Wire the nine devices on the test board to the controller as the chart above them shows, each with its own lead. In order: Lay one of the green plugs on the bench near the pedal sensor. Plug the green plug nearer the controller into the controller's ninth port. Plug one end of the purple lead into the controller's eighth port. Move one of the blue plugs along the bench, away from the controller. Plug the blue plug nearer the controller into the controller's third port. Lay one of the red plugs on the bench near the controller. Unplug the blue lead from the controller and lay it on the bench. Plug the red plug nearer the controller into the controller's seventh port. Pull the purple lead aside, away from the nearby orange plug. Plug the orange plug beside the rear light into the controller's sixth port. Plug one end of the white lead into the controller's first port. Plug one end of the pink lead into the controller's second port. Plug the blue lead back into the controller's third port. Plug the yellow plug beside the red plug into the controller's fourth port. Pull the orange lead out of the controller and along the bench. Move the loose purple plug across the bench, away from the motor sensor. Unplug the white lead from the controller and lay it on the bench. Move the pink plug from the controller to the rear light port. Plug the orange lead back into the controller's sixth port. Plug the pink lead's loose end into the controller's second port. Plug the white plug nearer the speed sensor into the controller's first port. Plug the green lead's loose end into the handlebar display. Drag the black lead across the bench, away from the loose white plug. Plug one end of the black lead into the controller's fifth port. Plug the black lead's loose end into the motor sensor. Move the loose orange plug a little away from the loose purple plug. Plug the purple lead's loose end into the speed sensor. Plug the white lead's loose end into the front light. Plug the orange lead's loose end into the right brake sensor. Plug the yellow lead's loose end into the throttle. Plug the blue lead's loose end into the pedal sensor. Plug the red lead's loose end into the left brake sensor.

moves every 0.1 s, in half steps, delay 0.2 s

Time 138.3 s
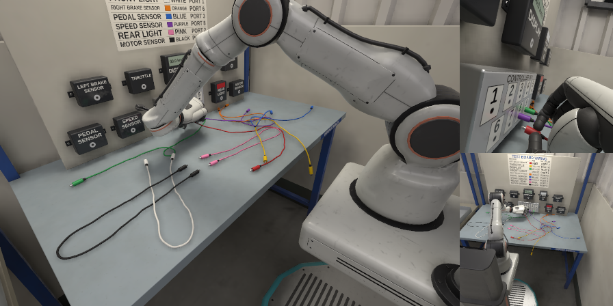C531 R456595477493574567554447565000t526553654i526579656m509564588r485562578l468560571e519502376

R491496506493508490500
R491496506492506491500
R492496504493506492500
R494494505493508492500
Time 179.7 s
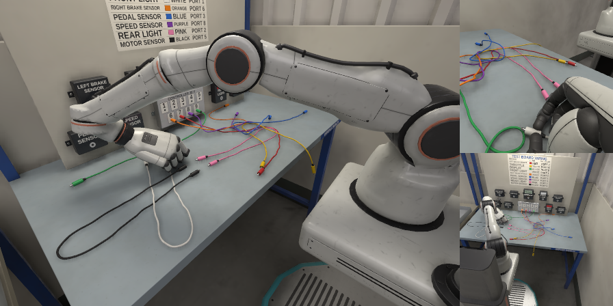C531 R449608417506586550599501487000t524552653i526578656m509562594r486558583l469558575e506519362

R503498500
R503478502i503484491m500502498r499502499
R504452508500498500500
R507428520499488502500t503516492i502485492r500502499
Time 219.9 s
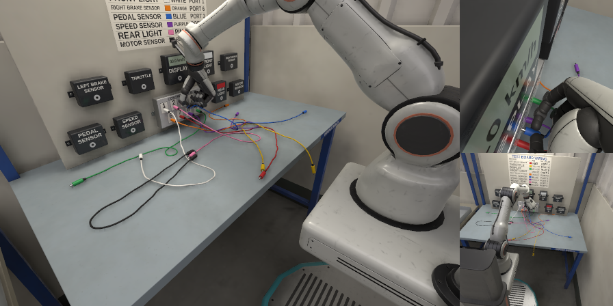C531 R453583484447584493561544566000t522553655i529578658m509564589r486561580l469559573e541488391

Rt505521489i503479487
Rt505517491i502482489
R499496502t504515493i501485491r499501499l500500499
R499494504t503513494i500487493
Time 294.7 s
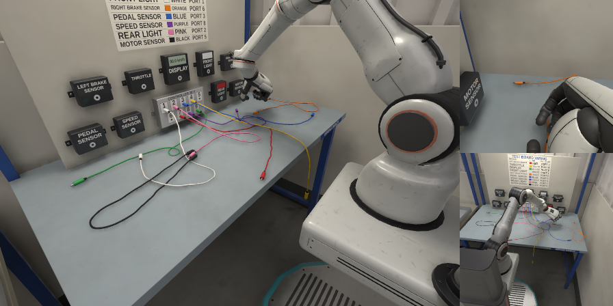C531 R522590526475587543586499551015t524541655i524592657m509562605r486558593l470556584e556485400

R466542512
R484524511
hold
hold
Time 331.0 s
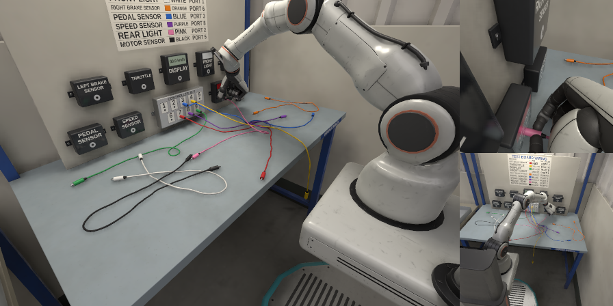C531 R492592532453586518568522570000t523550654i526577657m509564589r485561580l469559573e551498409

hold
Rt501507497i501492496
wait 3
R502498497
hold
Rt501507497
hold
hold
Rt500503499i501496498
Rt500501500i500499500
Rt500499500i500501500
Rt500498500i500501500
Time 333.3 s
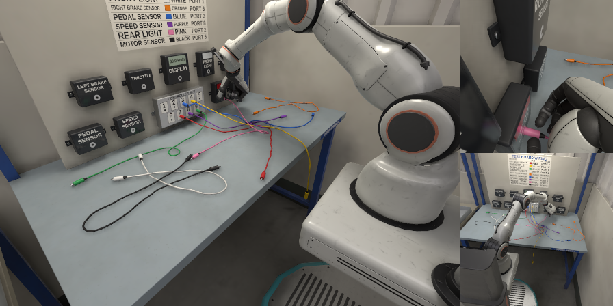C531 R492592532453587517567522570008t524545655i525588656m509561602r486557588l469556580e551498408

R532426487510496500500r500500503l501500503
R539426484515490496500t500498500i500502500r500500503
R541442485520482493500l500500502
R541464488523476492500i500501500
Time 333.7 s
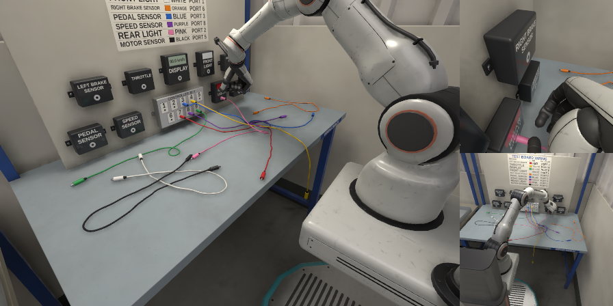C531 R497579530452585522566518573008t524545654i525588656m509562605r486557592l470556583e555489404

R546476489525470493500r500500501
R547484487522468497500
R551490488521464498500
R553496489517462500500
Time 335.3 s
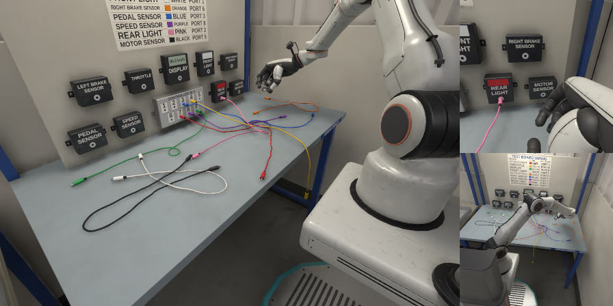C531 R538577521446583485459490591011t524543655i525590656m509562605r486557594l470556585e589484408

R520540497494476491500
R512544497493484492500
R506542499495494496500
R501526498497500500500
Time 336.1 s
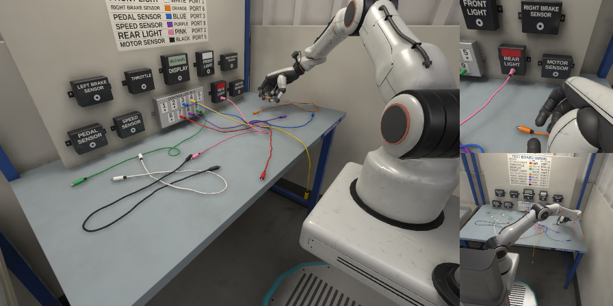C531 R544590520459585468438500579011t524543655i525590656m509562605r486557594l470556585e591501421

R489510502
R478524503
R470530503
R472526504501500498500
R475526504
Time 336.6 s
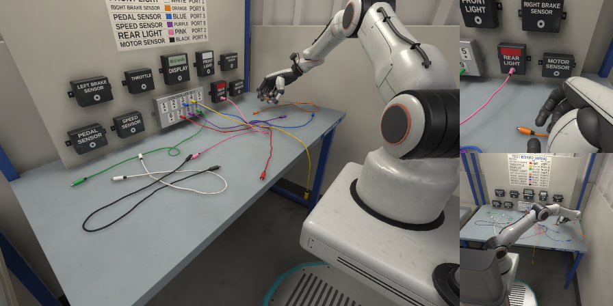C531 R541594521459585468438500579011t524543655i525590656m509562605r486557594l470556585e590504422

R475526504
R473526503
R475524504503500500500
R484522501
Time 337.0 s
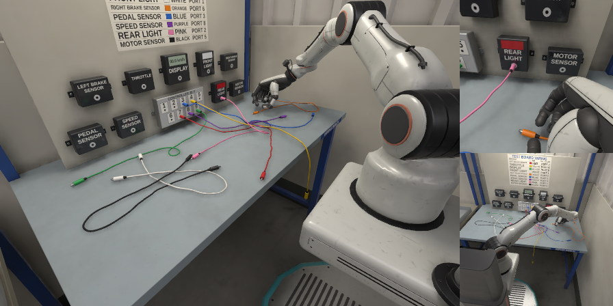C531 R536599522460586468438501579011t524543655i525590656m509562605r486557594l470556585e587508424

R493520500
R500514500
R500512500
R498506499
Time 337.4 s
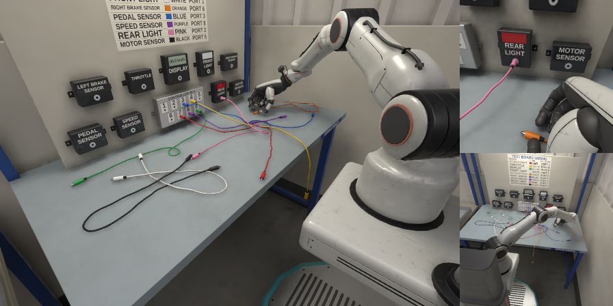C531 R532605523460586468438500578011t524543655i525590656m509562605r486557594l470556585e586511425

R500502497
hold
hold
Rt500503500i500498500
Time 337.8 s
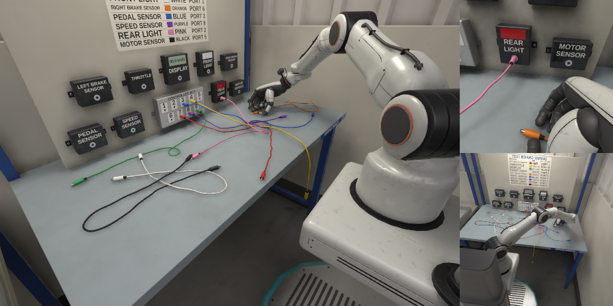C531 R532607523460586469438500579011t524543654i525590656m509562605r486557594l470556585e585513426

Rt500505500i500495500
hold
Rt500503500i501496500
Rt500502500i501496500
Ri500496500
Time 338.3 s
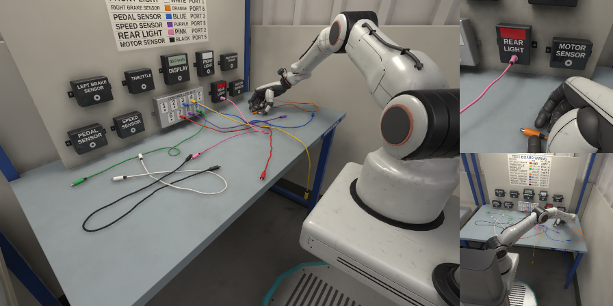C531 R532607523460586469438500579004t525548654i525585656m509562605r486557594l470556585e586512426

Rt499503500i500496500
Rt499503500i500495500
Rt499504500
Rt500502499i500497498r500500499
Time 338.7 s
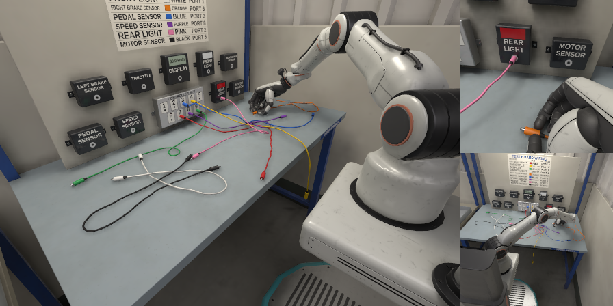C531 R532607523460586469438500579000t525551654i526581657m509562605r486557594l470556585e586512426

R500500497t501510495i502491494m500500496r500500496l501500497
Rt502516491i503484490l501501496
Rt502518491i503483490m500500495r500500496
Rt502517492i503484492m500500495r500500496l501501496
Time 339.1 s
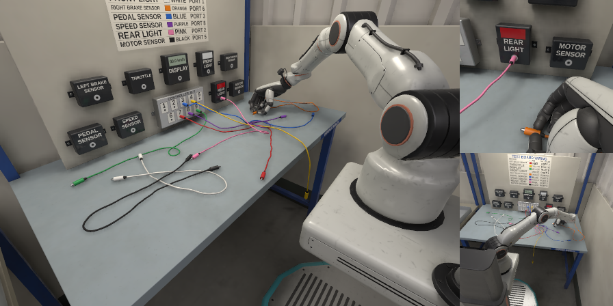C531 R532607523460586469438500579000t525552654i526579656m509562603r486557591l470556583e586513426

Rt501512495i500488494m500500496r500500496
Rt501509496i495492496m500500496r500501496l500501497
Rt503511495i501490495m500500496r500501496l500501497
R501496496t503514493i502487493m500500496r500501496l500501497
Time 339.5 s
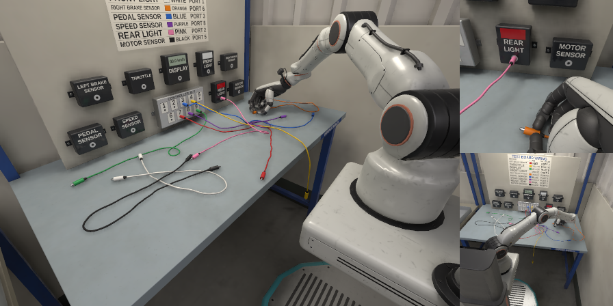C531 R532607523460586469438500579000t524552654i527579656m509562596r486558586l470557578e585513426

R502474497t503516492i502485492m500500496r499501496l500501497
R502446494504500501500t503515493i502486492m500501496r499501497l500501497
R500410490507502500500t503512494i502489494m500501497r499501497l500501497
R497392483507506500500t502508496i501493496m500501497r500502498l500501498
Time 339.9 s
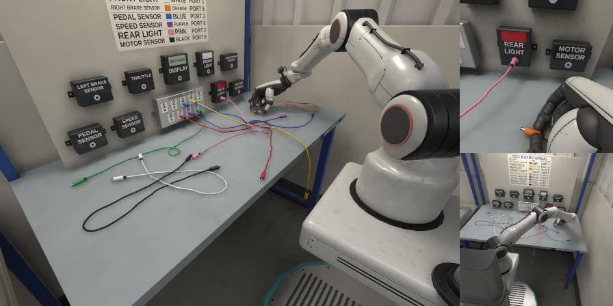C531 R532602523460586470438499579000t524552654i526578656m509563591r486559581l469559574e586509424

R491396476507516500500i502492496m500501499
R484422468503522500500t503511495i502490495r500502500
R474442461501526498500t503513494i502488493
R471456459503528500500t503515493i502486492
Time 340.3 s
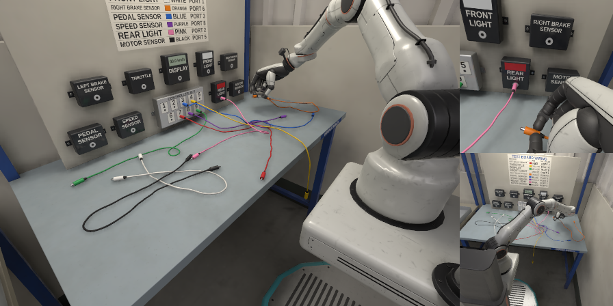C531 R530583520457587478446495584000t524552654i526579656m509564588r486560579l469560572e585493416

R465462449504530498500t503517492i503485491
R460468443504530495500t504519490i504483489
R449474435508530493500
R442480430510532493500
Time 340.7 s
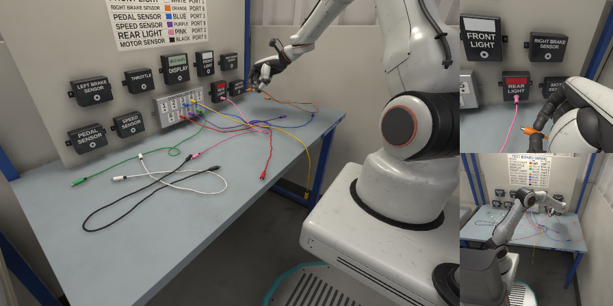C531 R523574511453588490466493594000t524553654i526579656m509564589r486561579l469560572e582476400

R437482424512532491500
R434486421513530490500
R431492419514526488500
R429498418516522489500
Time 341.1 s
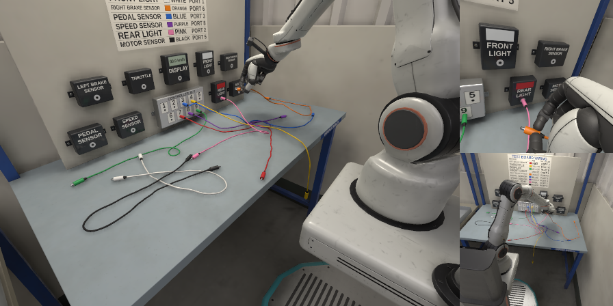C531 R511570497457590508490487599000t524553654i526579656m509564589r486561579l469560572e577464380

R428504419517522490500
R427506421516522492500
R426508422516520492500
R425508427517520490500
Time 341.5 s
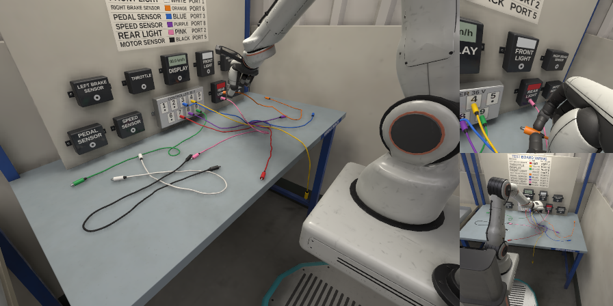C531 R496569480467591527508475596000t525553654i526579656m509564589r486561579l469560572e572460367

R421512432519522491500
R420514436519522494500
R418522442520526497500
R415528447523530499500
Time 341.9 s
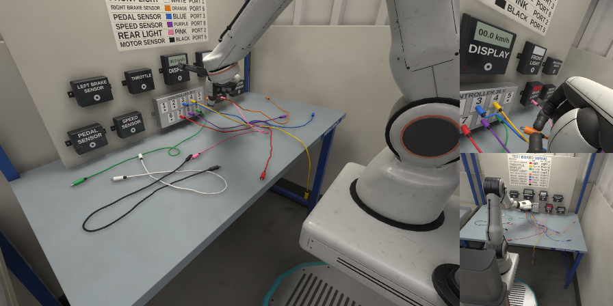C531 R481571466478587544522461589000t525553654i526579656m509564589r486561579l469560572e560462363

R422536464520528503500
R427542481518526506500
R434550506512522507500
R438560524508518509500
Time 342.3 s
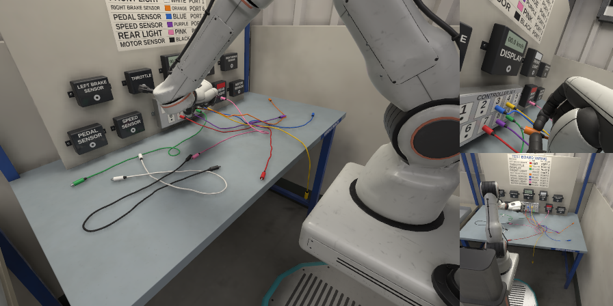C531 R464577456490579560541448575000t525553654i526579656m509564589r486561579l469560572e538475363

R449562539506512509500
R458556543504504508500
R469544539502502507500
R480528527
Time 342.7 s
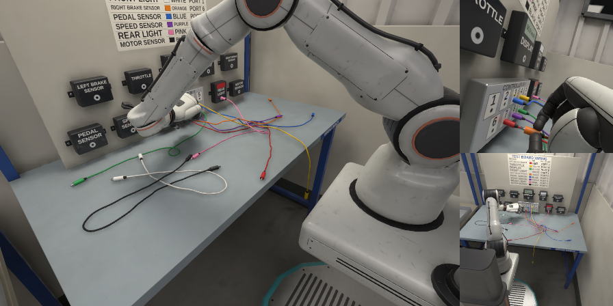C531 R452589462494575566553446566000t525553654i526579656m509564589r486561579l469560572e520494367

R490512513
R496502505
Rt503517492i503484491
Rt503512494i502488493m500500499r499501499
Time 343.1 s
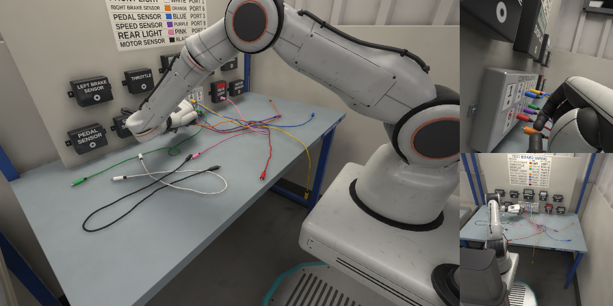C531 R448595467493574566554447565000t525553654i526579656m509564589r486561579l469560572e515504371

Rt503508496i502493496r499501498l500500499
Rr500501499
R503498502l501500500
Rm500500501r500500501
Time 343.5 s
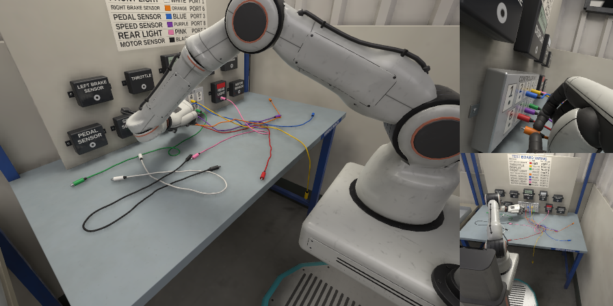C531 R448595467493574566554447565000t525552654i526579656m509564588r485562578l468560571e515504371

hold
hold
hold
hold
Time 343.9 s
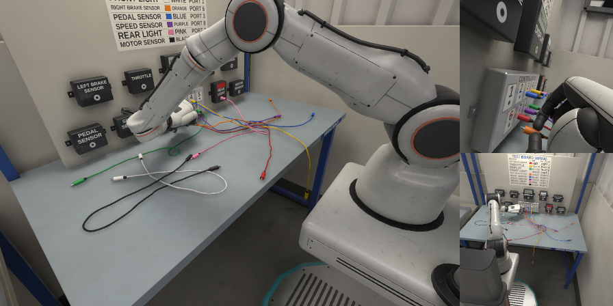C531 R448595467493574566554447565000t526552654i527579657m509564589r486562579l469560571e515503371

R502498501500502500500
R499498502498506499500
R495498504498508496500
R494498505496510495500
R492498507495510494500
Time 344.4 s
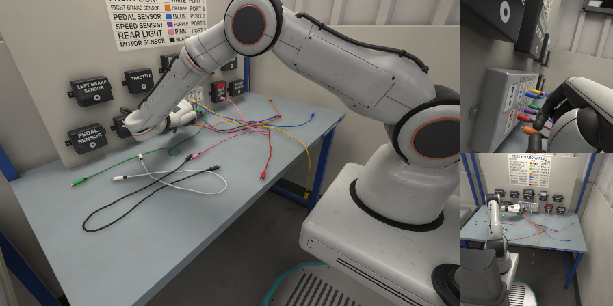C531 R448595468495575566555447564000t526552654i527579657m509564589r486562579l469560571e515505371

R492498507495510494500
R494498505495510496500l500500501
R494498505495510496500
R494498505496508495500i501491495
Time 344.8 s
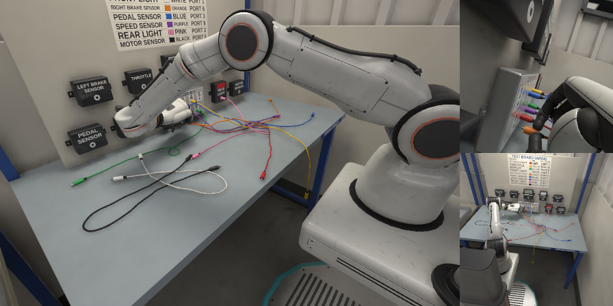C531 R446595469504577563558447562000t526552654i527579657m509564589r486562579l469560571e512511372

R494498505498504496500i500492496
R495498506
R498498506
R498498506
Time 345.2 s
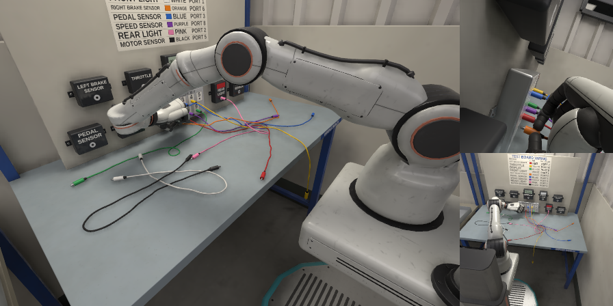C531 R444595470509579561559447560000t526552654i526579656m509564589r486562579l468560572e510518373

R498498503
R498498503i502492495
Rt502511495i502490494
Rt502513494i502488493
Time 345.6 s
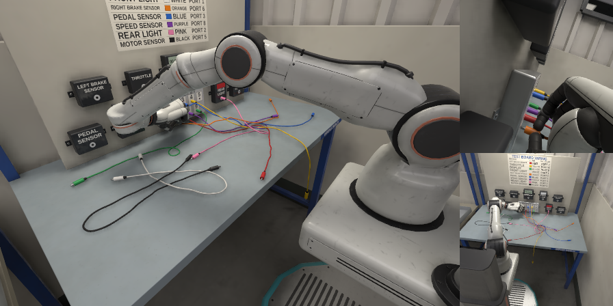C531 R444595470509579561559447560000t525552654i526579656m509564589r486562579l468560572e510520374

Rt503514493i503486492
Rt503516492i503484491
Rt504518491i504482490
hold
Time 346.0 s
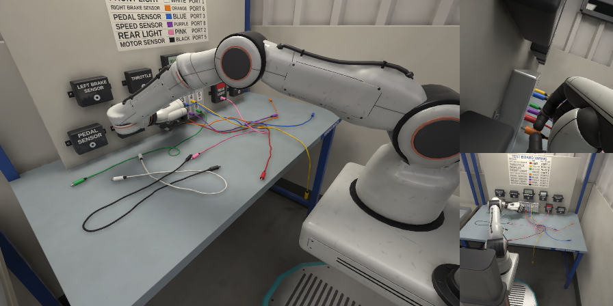C531 R444595470509579561559447560000t525553654i526579656m509564589r486562579l468560572e510520374

hold
R503496500
R504496498
R501496496
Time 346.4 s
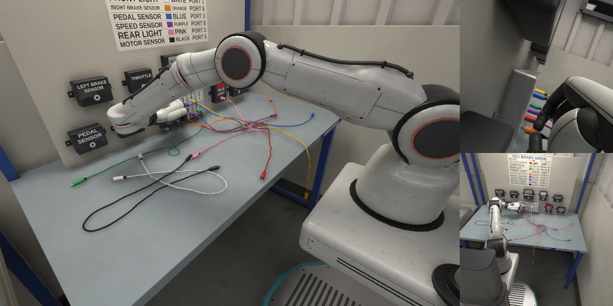C531 R444595470509579561559447560000t525553654i526579657m509564589r486562579l468560572e510520374

R499496494t503514493i503486492r500500499l501500500
R498496499t502510495i502490494m500501498r500501498l501500499
R498498503t502509495i502492495m500500499r500500499
R496498505t501508496i501493496
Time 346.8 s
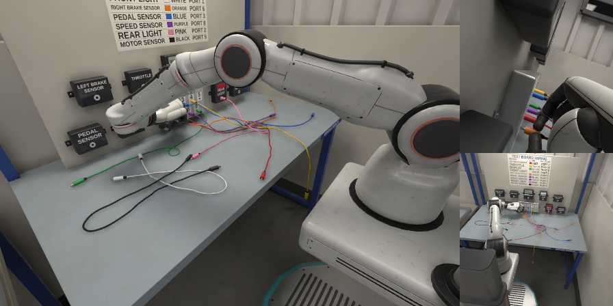C531 R443595470509579561559447560000t526552655i526578656m509564589r486562579l468560572e510520373

R496496505t502510495i502491495m500500501l501500501
Rt502512494i502489494m500500501
Rt503514493i503487492
Rt503516492i503485491
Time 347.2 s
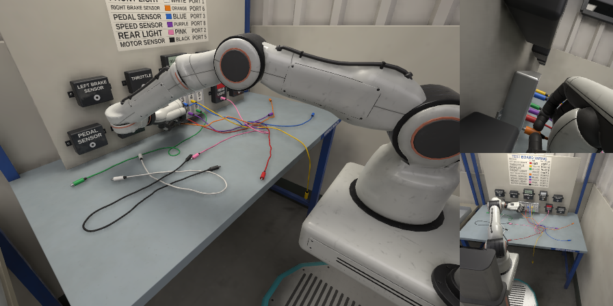C531 R443595470509579561559447560000t525553654i526579656m509564588r486562579l469560572e509521374

Rt503517491i503483490
Rt504518490
R499498502i502482489
R496500499i496480487
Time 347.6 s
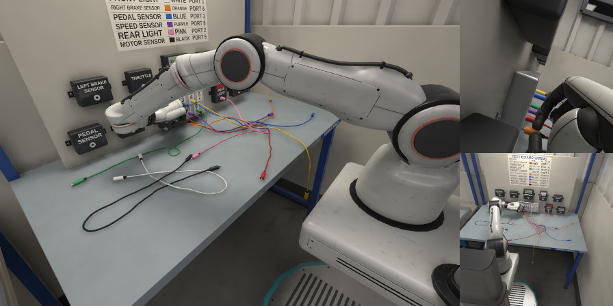C531 R443594471509579561560447560000t525553654i531579657m509564589r486562579l469560572e509521374

R498500499500500500500
Rt505516492i503483490
R500498503t505518491i502481488
R498500503500502500500
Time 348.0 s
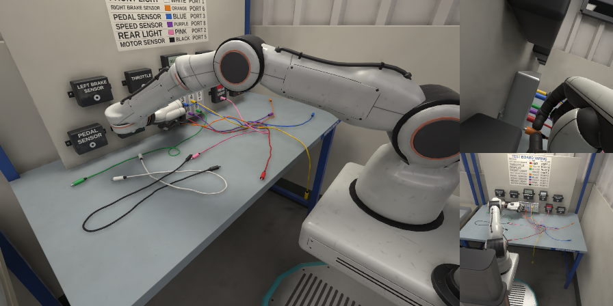C531 R442595471509579561560447560000t524553654i528579657m509564589r486562579l469560572e509522374

R496498505t505516491i503484489
R494498505502500501500t505518490i502482488
R492498507502500501500i502482488
R490498507i501481488
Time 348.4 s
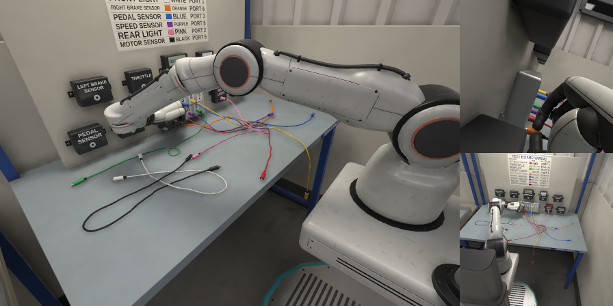C531 R442595471510579561561447559000t524553654i528579657m509564589r486562579l469560572e509524374

R488498506500500500500t506517491
R490498507
R491498506502500501500
R491498506
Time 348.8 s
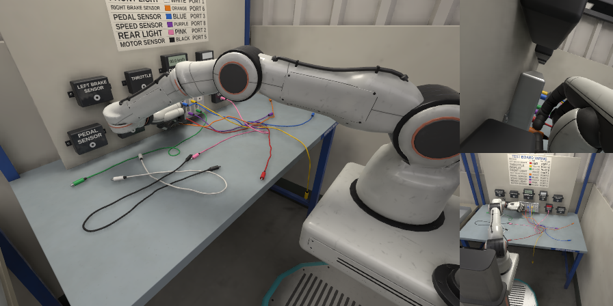C531 R441595472510579561562447558000t524553654i527580657m509564589r486562579l469560572e508527375

hold
R495496504t503517491i503481489
R499496502
R503496500500498497500
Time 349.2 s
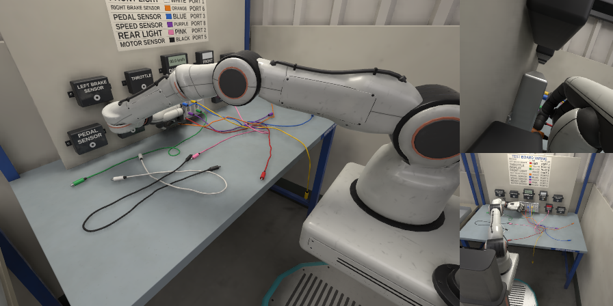C531 R440595472510578561562447558000t524554654i527580657m509564589r486562579l469560572e508530375

hold
hold
R504498498500498500500t503516491i504483490
Rt502513493i503486492
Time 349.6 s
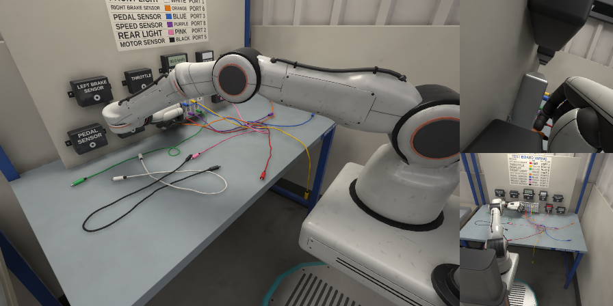C531 R440595472510578561561447559000t524553654i526579657m509564589r486562579l469560572e508528375

R505498496t502511494i503488493
R507498498498500499500t501509495i502489494
Rt500508496i501490495
R504498498t500507496i501491495
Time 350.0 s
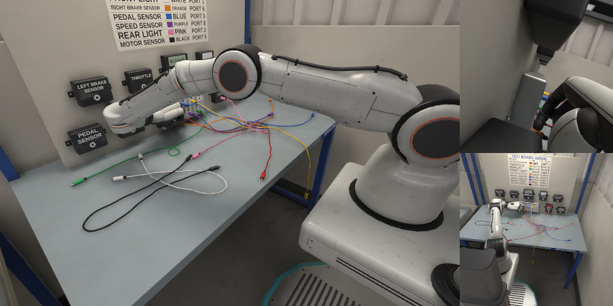C531 R440595472509578561560447559000t525553654i527579657m509564589r486562579l469560572e508526375

Ri501492496
Rt500507496
R503498500i501493496
hold
hold
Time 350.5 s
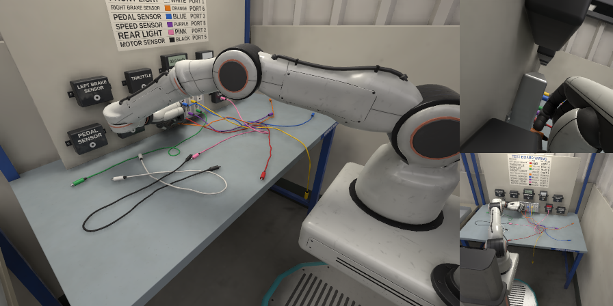C531 R440595472510579561560447560000t525553654i526579657m509564589r486562579l469560572e508526375

hold
R503498500
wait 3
Rt500506497
Rt500503498i501497498
Rt500499500i500501500
hold
Rt500498500i499502500
Rt500497500i500502500r501500500l499500500
Rt500496500i500503500
Rt500495500i499506500m500498507r500499502l500499502
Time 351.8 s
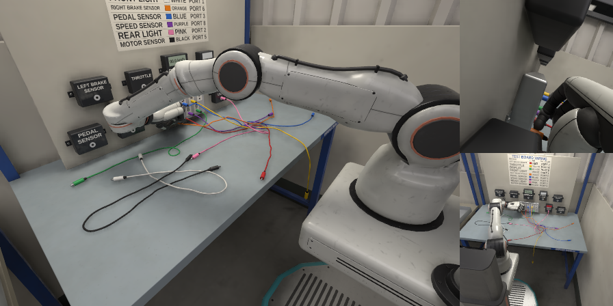C531 R440595472510579561560447560001t525550654i526581656m509564589r486562579l468560572e508527375

Rm500499508r499497509l502497507
Rm500500508r499498506l502497509
Rm499500508r500498509l501499504
R503490492m500500503r500498507l501498504
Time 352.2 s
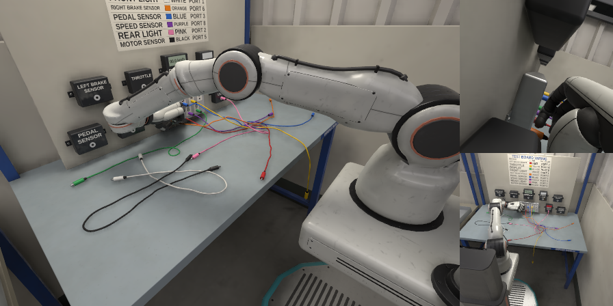C531 R440595472510579561560447560008t525546654i525587657m509563596r486559585l469557577e508527375

R503480482m500500503r500498505l501498504
R505470474t500498501i500502500m500500503r500500503
R504464468l500500502
R502470474t500499500i500501500m500500503
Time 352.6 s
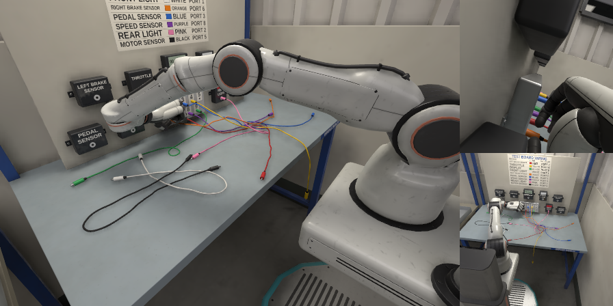C531 R440592470509579561560447560009t525545654i525588657m509563601r486557593l470555583e508524374

R496478485
R496484495
Rm500500501
hold
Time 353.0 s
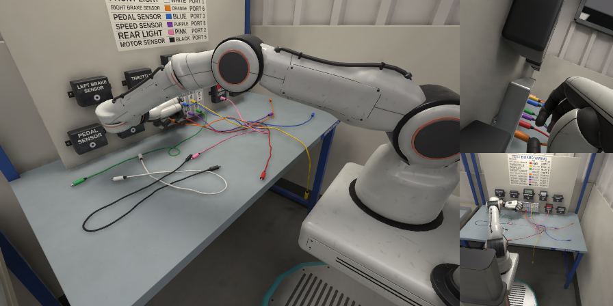C531 R442589466514577562559443557011t525544655i525590657m509562605r486557594l470555584e508522371

R500492497t500497500i500502500
R506498495
R518500489
R530500480
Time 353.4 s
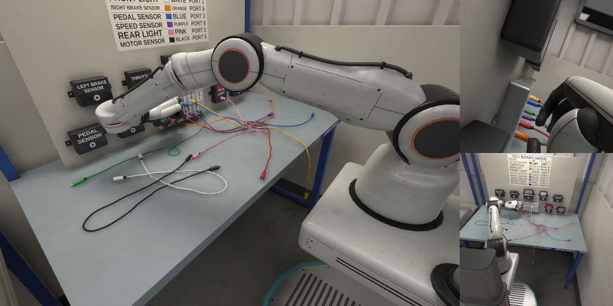C531 R442589465513577563558443557013t525542654i525591657m509562605r486557594l470555584e508521371

R537496473
R540492470
R531494475
hold
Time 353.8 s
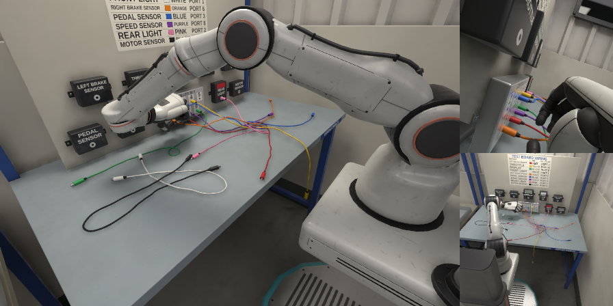C531 R448589460509578562560446559014t524541654i525592657m509562605r486557594l470555584e511510369

R506500499
hold
hold
hold
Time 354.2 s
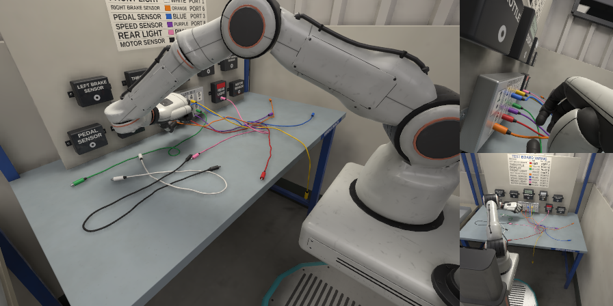C531 R450588458509579561560447560014t524541654i525592657m509562605r486557594l470555584e513505368

R510486490498498499500
R517476480498496496500
R523468472493488492500
R528470469488480489500
R529472471484474488500
